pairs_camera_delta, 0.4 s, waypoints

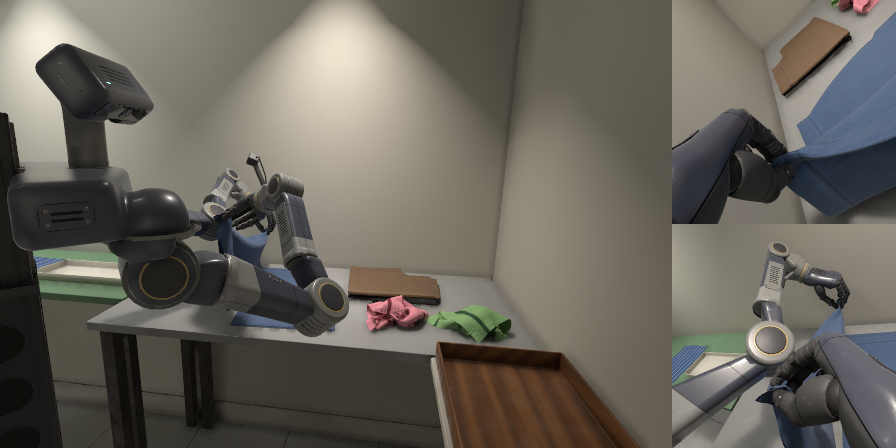R -300 -20 1022, -87 47 15, 6 -20 98, 0, tips 15 44 122, 23 58 126, 4 57 126, -12 50 122, -28 52 109. L -270 29 1418, 11 96 24, -99 8 12, 0, tips 16 -45 122, 16 -59 126, 4 -57 125, -13 -51 122, -27 -54 110. Base. Camera 1259, 2 -98 -21

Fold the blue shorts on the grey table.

R: position x=+24 y=+35 z=+3 rotation rx=+0.2 ry=-0.4 rz=+2.1 thumb thumb_x=+5 thumb_y=+30 thumb_z=-16 index index_x=-4 index_y=-22 index_z=-10 middle middle_x=+1 middle_y=-12 middle_z=-5 ring ring_x=+0 ring_y=+0 ring_z=+0 little little_x=+0 little_y=+0 little_z=+0 | L: position x=+19 y=+16 z=+2 rotation rx=+3.3 ry=-2.8 rz=+5.6 thumb thumb_x=+5 thumb_y=-28 thumb_z=-16 index index_x=+4 index_y=+22 index_z=-9 middle middle_x=+1 middle_y=+9 middle_z=-4 ring ring_x=+0 ring_y=+0 ring_z=+0 little little_x=+0 little_y=+0 little_z=+0
